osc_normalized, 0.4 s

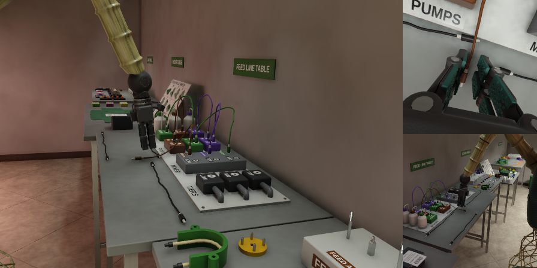R 709 -164 63, 13 -3 -99, -24 -97 0, 20. Camera 214 -1279 378, 54 82 -22, 84 -54 4

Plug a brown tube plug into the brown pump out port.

[-0.043, 0.009, -0.090, 0.035, 0.128, -0.015, 0.64]
